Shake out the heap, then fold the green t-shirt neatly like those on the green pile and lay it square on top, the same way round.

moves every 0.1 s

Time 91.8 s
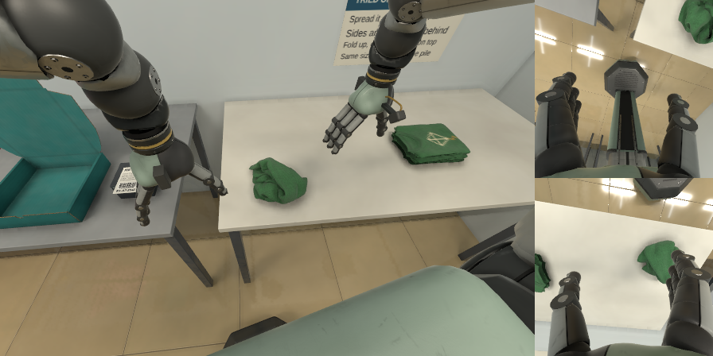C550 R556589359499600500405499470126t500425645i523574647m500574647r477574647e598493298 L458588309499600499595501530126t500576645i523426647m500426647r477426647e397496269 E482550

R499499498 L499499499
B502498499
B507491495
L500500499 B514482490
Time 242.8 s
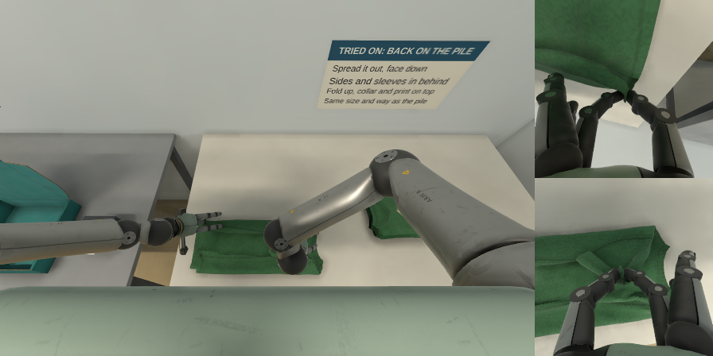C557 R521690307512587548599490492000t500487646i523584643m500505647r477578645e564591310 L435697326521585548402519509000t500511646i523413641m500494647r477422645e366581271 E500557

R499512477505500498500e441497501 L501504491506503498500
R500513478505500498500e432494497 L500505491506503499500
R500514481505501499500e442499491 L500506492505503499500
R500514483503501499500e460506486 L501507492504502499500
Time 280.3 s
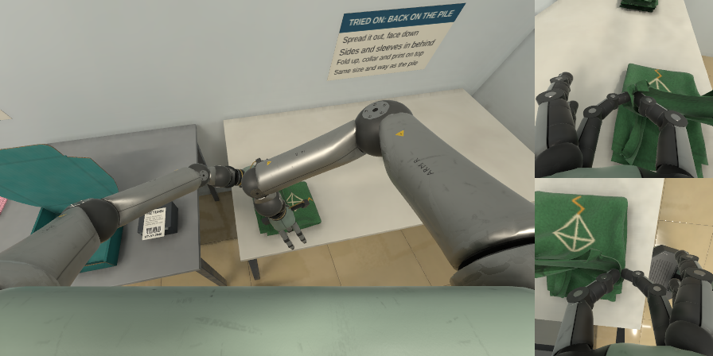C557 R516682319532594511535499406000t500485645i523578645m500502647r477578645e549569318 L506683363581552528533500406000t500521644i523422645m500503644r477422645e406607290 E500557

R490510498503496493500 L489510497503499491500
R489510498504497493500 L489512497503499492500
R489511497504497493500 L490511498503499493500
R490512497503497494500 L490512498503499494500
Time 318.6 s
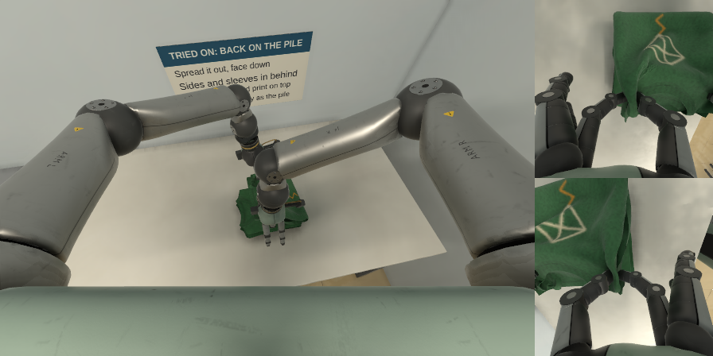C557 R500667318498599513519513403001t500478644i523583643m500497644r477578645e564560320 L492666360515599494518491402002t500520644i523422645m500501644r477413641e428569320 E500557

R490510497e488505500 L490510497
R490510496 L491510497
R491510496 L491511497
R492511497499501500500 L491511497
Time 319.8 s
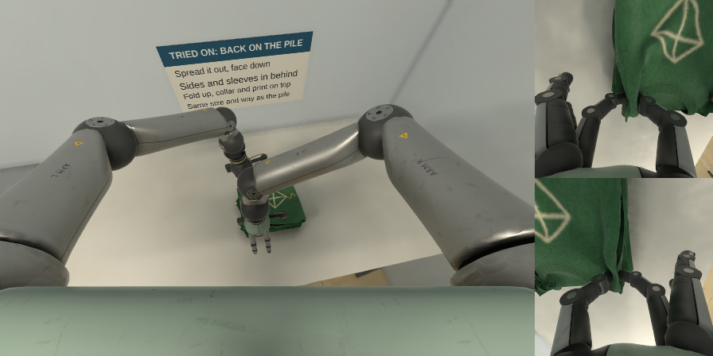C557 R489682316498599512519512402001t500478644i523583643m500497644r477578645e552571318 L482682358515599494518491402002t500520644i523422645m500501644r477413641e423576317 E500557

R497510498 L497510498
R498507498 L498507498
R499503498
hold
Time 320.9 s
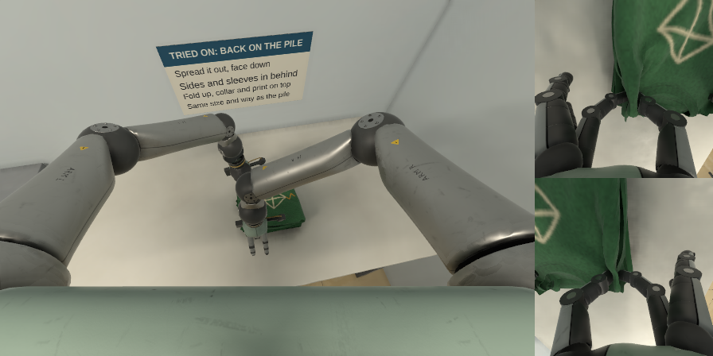C557 R487686315498599512518512402001t500478644i523583643m500497644r477578645e550574317 L480687358515599494518491402002t500520644i523422645m500501644r477413641e424578316 E500557

R498504497 L499504499
R499503497 L499503499
R499502498500499500500 L499502499
hold
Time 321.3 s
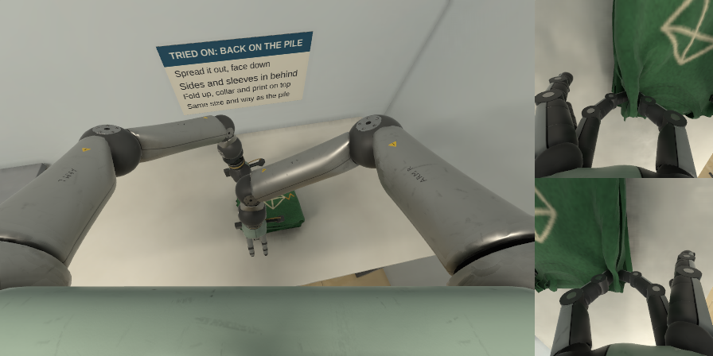C557 R487688315497599513519513403001t500478644i523583643m500497644r477578645e549575317 L480688358516599494518491402002t500520644i523422645m500501644r477413641e424579316 E500557

L500500498
R501500499
hold
Ri500503498 L500500499500499500500r500498499
Rt500522491m500475481r500504499 Lt500478490i500496498m500527480r500496497
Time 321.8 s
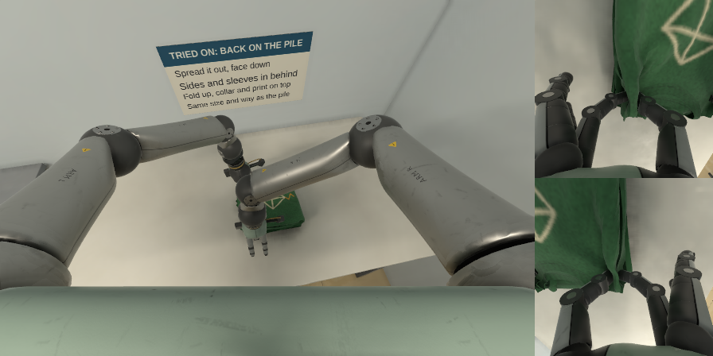C557 R487688315497599513519513403001t500478644i523583643m500497644r477578645e549575317 L480688358516599494518491402002t500520644i523422645m500501644r477413641e424579316 E500557

Rt500510497i500510494m500498496r500512494 Lt500491497i500487493m500504495r500492494
Rt500497500i500517488m500522502r500520488 Lt500504500i500481489m500480501r500488490
Rt500493501m500528503r500518488 Lt500508501i500483489m500473502r500488491
Rt500491502i500511492m500530503r500513491 Lt500510501i500487491m500472502r500491493
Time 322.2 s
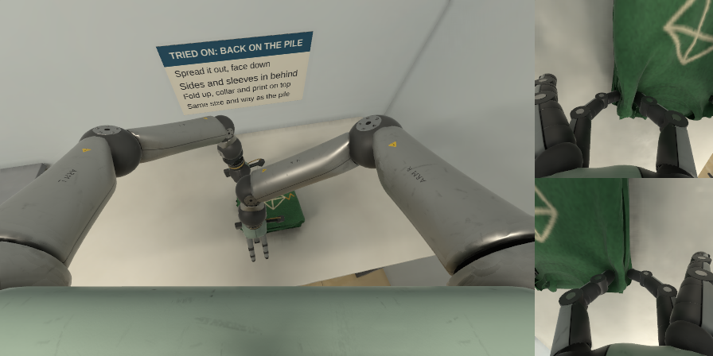C557 R487688315497599513519513403023t500476644i523597634m500517646r477596634e550575317 L480688358516599494519491402023t500523644i523405635m500483646r477401632e424579315 E500557

Rt500492502m500517502r500508493 Lt500509502i500491493m500483502r500495496
Rt500494501i500504496m500506500 Lt500507501m500495500
Rt500495501i500504496m500499500 Lt500505501m500501500
Lm500502500r500499499
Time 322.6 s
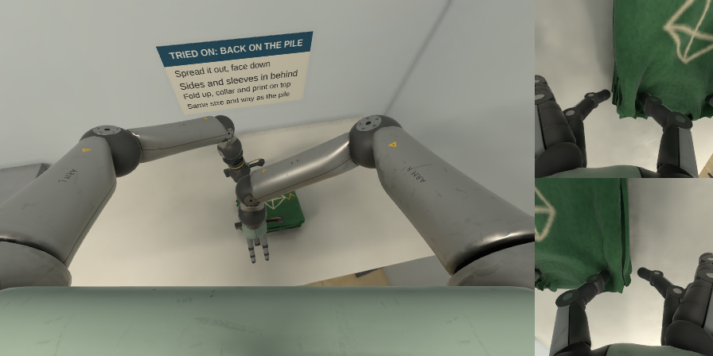C557 R487688315497599513519513403039t500470645i523601630m500527647r477599633e550575317 L480688358516599494519491402040t500530645i523398629m500473646r477399630e424579316 E500557

Rr500502498
Rt500499500 Lt500500501
Rr500502498
Rt500501500 Lt500499500
Rr500502498 Lt500498500
Rt500501500
Rt500501500
Rt500502500 Lt500498499
hold
Rr500505496 Lt500498499
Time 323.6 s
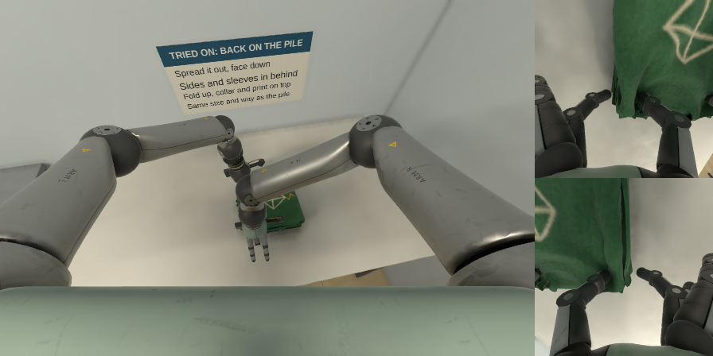C557 R487688315497599513519513403037t500471645i523603629m500526647r477595635e550575317 L480688358516599494519491402037t500528645i523397629m500474646r477399630e424579315 E500557

Rt500502500
hold
Rr500504496
Rr500503497
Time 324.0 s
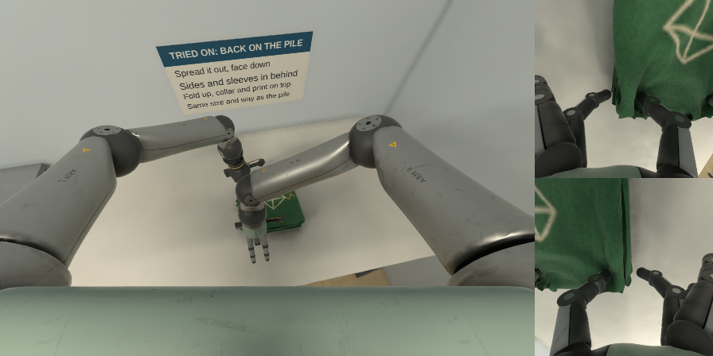C557 R487688315497599513519513403037t500472645i523603629m500526647r477600632e550575317 L480688358516599494519491402036t500528645i523397629m500474646r477399630e424579315 E500557

Rr500503497 L501498499
R500496499r500503498 L500495499
R501491498t500501499 L500490499
R501486498r500504496 L500485499
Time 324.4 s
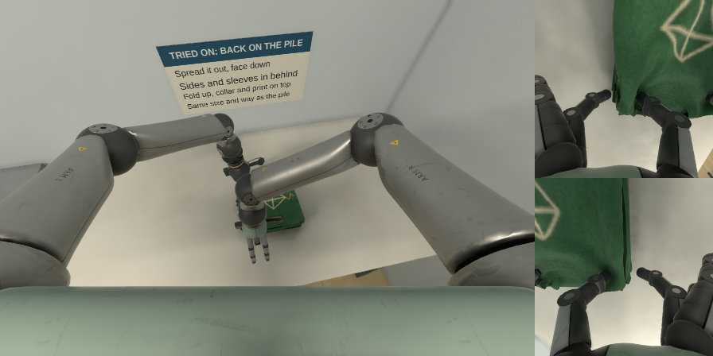C557 R487686315497599513519513403036t500473645i523603629m500526647r477601631e550574317 L480686358516599494519491402036t500527645i523397629m500474646r477399630e423578316 E500557

R500483499r500502498 L501482499
R500481499t500499500 L501481499500501500500
R501482498 L500481499e498488504
R501482498 L500480500
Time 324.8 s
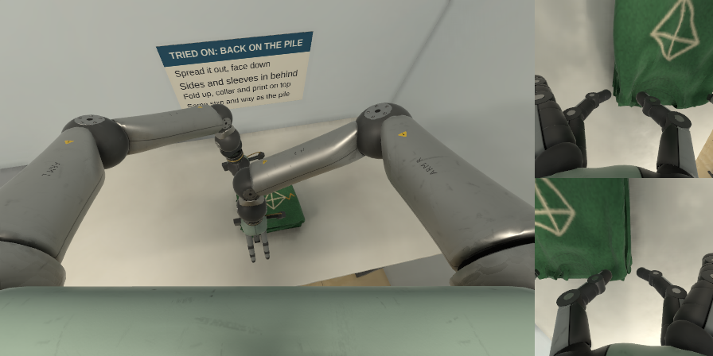C557 R487678315497599513519513403036t500473645i523603629m500526647r477602629e551570318 L480678358516599494518491402036t500527645i523397629m500474646r477399630e420574317 E500557

R501482499 L500481499
R501485498 L500484499
R500489499 L500488499
R500494499
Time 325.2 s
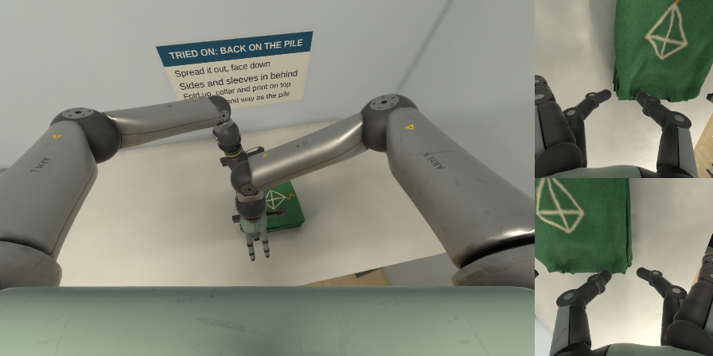C557 R487672314497599513519513403036t500473645i523603629m500526647r477602629e552566319 L479672358516599494518491402036t500527645i523397629m500474646r477399630e418570317 E500557

hold
hold
hold
hold
R508492499t500498500m500502500 L496491497t500503500m500498500
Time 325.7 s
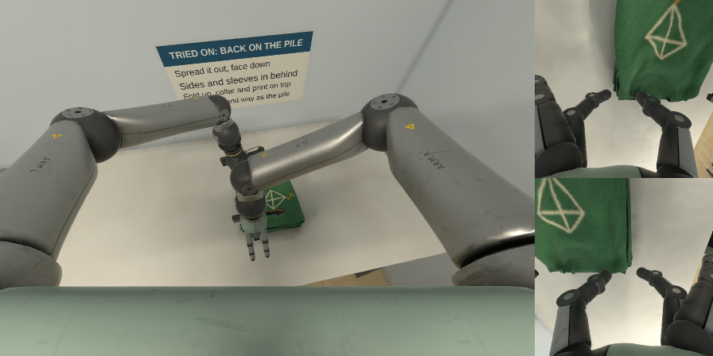C557 R487672314497599513519513403036t500473645i523603629m500526647r477602629e552566319 L479672358516599493518491402036t500527645i523397629m500474646r477399630e418570317 E500557

R516484499t500494500m500505500e514486503 L490483495t500506500m500494500
R525476500t500491500m500509500 L483475494t500509500m500491500
R532471500500501500500t500488500m500511500 L478471491t500511500m500489500
R536470501t500487500m500512500 L476470490t500512500m500488500
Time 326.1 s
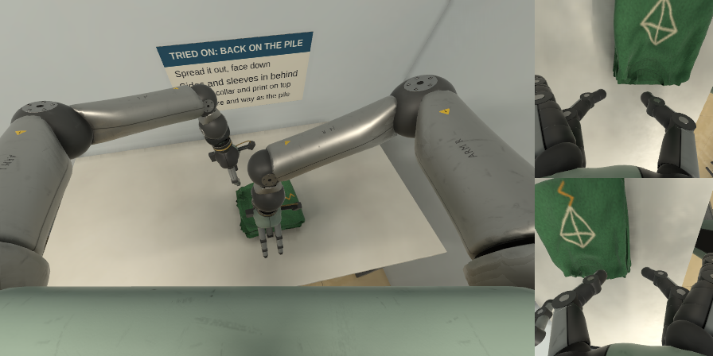C557 R497663314497599513519513403050t500466645i523603629m500534647r477602629e562559320 L472663356516599494518491402050t500534645i523397629m500466646r477399630e408565315 E500557

R536473501t500487500m500512500 L476473490t500513500m500488500
R538478501t500487500m500512500 L474478490t500513500m500488500e476486491
R538483501499500499500t500487500m500512500 L475483489500500500500t500514500m500488500e477487490
R540485501498500499500m500509500 L475487489501500501500m500491500
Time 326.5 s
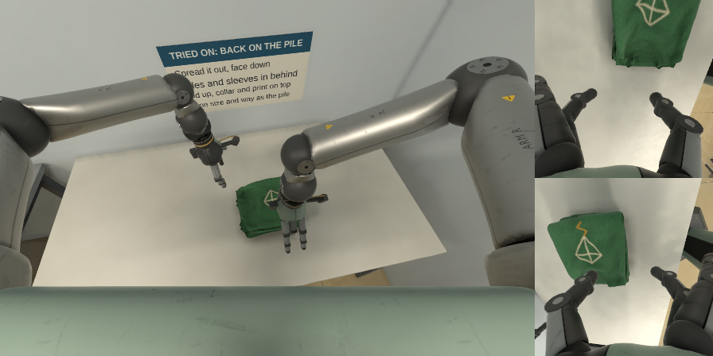C557 R515652315498599512519512403081t500450645i523603629m500549647r477602629e579551318 L460652352515599495518492402081t500550645i523397629m500451647r477399630e396559311 E500557

R541486501497500499500 L474489488502500501500
R541488501497500499500 L474491486
R541489501497500499500 L474491485502500500500
R542490501497500499500e541489478 L474492485502500501500
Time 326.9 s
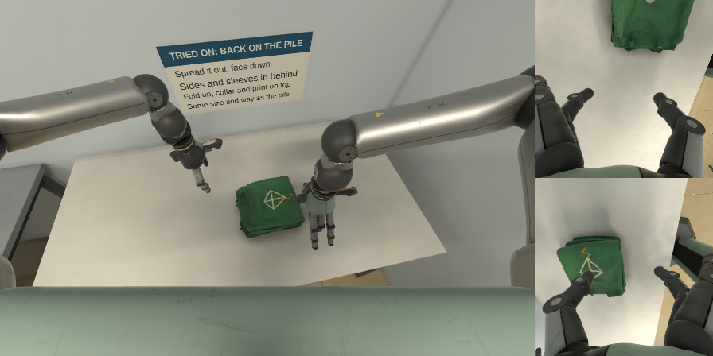C557 R531648316498600508519509402089t500446645i523603629m500552647r477602629e598546311 L449649347515599497518495402089t500554645i523397629m500447647r477399630e384557303 E500557

R543490502497500499500e539487476 L474493484502500501500
R545491503497500499500 L473494483
R545493502497500499500 L473494482502499500500
R546495502497501499500 L472496481502499501500
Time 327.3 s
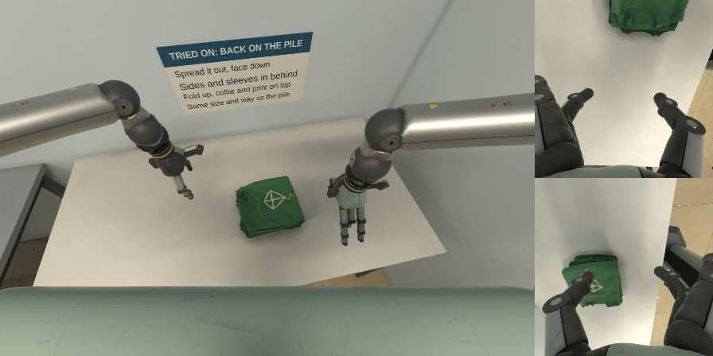C557 R550645317499600504519504402089t500446645i523603629m500553647r477602629e615542299 L437647341514599501519498402089t500554645i523397629m500447647r477399630e374555293 E500557

R544496501497501499500 L474497482502500501500
R537497501 L478498485
R528499501498500500500 L484499488501500500500
R514500501 L492499493
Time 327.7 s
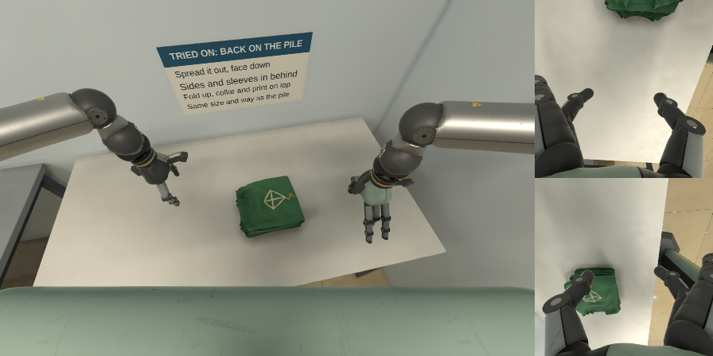C557 R567644318499600500518500402089t500446645i523603629m500553647r477602629e626542287 L427646335514599503519501402089t500555645i523397629m500447647r477399630e366555284 E500557

hold
R500499500
hold
hold
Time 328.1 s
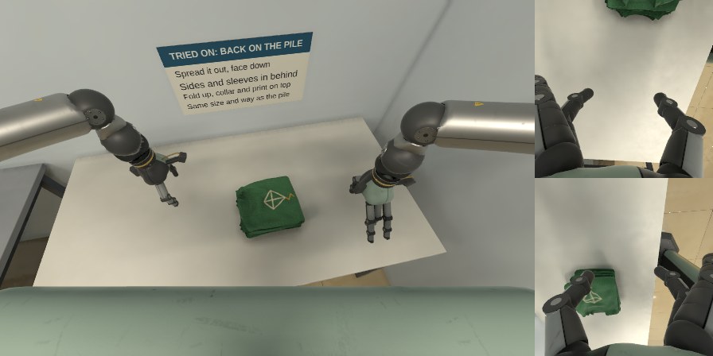C557 R567644318500600500518500402089t500446645i523603629m500553647r477602629e626542286 L427646335514599503519500402089t500555645i523397629m500447647r477399630e366555283 E500557

hold
hold
hold
hold
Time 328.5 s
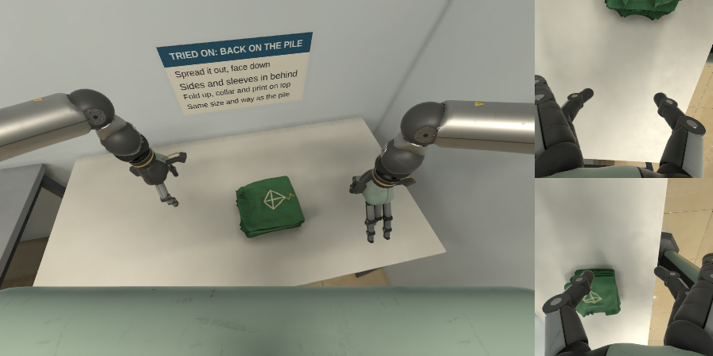C557 R567644318500600500518500402089t500446645i523603629m500553647r477602629e626542287 L427646335514599503519500402089t500555645i523397629m500447647r477399630e366555283 E500557

hold
hold
hold
hold
